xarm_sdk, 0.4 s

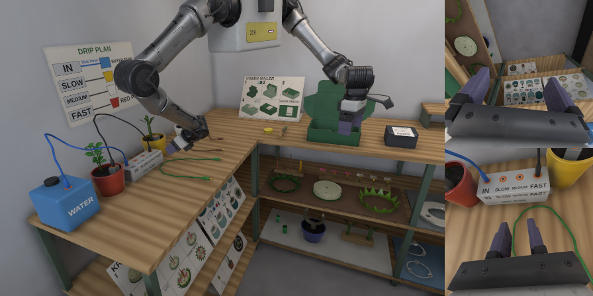R -106 -388 118, -72 -35 -60, -44 90 0, 30. L 478 -10 221, 0 0 -100, 0 -100 0, 94. Camera 755 -914 551, -66 63 -41, 71 70 -6
right.set_servo_cartesian([-106.1, -387.7, 118.4, -179.9, -53.4, -154.3])
right.set_gripper_position(269)
left.set_servo_cartesian([477.9, -10.1, 221.3, -180.0, 0.0, 0.0])
left.set_gripper_position(850)

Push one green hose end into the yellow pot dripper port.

right.set_servo_cartesian([-77.5, -302.0, 112.5, -180.3, -36.0, -151.2])
left.set_servo_cartesian([477.6, -10.0, 221.3, -180.0, 0.0, 0.1])
